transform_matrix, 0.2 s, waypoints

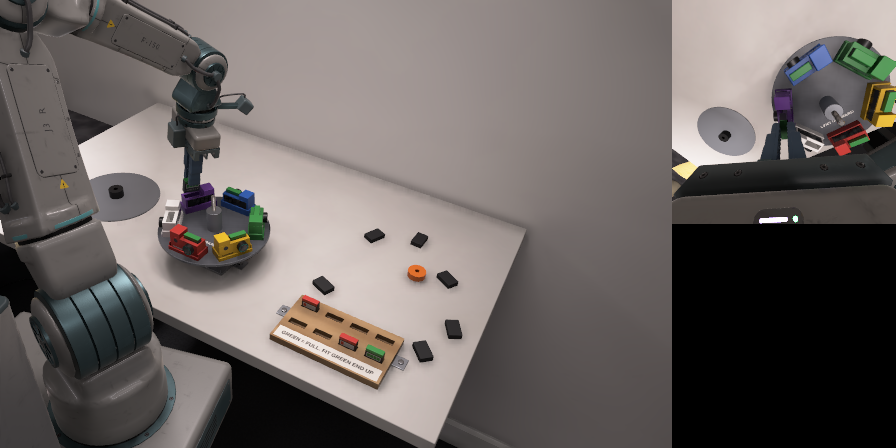R 488 72 140, 0 13 -99, -69 -71 -9, 9. Camera -363 -355 759, 78 14 -61, 23 -97 8
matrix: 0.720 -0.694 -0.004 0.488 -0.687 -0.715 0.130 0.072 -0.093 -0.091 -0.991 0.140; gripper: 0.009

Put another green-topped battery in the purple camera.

matrix: 0.719 -0.695 -0.016 0.488 -0.689 -0.715 0.117 0.070 -0.093 -0.073 -0.993 0.128; gripper: 0.000
